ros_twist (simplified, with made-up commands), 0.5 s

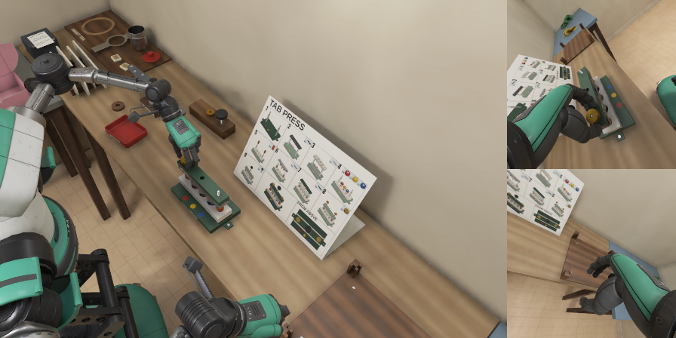R 440 -411 258, 0 0 -100, 100 -1 0, 50, tips 15 14 124, 24 79 126, 7 79 126, -10 40 66, -21 39 59. L 467 170 139, -1 1 -100, -33 94 1, 36, tips 15 -21 124, 24 -72 125, 6 -72 125, -10 -41 62, -22 -40 56. Base. Camera 313 -658 1064, 27 58 -77, 91 -42 0

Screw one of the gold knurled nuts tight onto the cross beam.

right_twist: {linear: {x: 0.000, y: 0.000, z: 0.000}, angular: {x: 0.00, y: 0.00, z: 0.00}}
right_gripper: {position: 0.050}
right_thumb: {thumb_x: 0.000, thumb_y: 0.000, thumb_z: 0.000}
right_index: {index_x: 0.000, index_y: 0.000, index_z: 0.000}
right_middle: {middle_x: 0.000, middle_y: 0.000, middle_z: 0.000}
right_ring: {ring_x: 0.000, ring_y: 0.000, ring_z: 0.000}
right_little: {little_x: 0.000, little_y: 0.000, little_z: 0.000}
left_twist: {linear: {x: -0.001, y: -0.001, z: 0.000}, angular: {x: 0.00, y: 0.00, z: 1.72}}
left_gripper: {position: 0.036}
left_thumb: {thumb_x: 0.000, thumb_y: 0.000, thumb_z: 0.000}
left_index: {index_x: 0.000, index_y: 0.000, index_z: 0.000}
left_middle: {middle_x: 0.000, middle_y: 0.000, middle_z: 0.000}
left_ring: {ring_x: 0.000, ring_y: 0.002, ring_z: 0.004}
left_little: {little_x: 0.003, little_y: 0.001, little_z: 0.003}
cmd_vel: {linear: {x: 0.000, y: 0.000}, angular: {z: 0.000}}
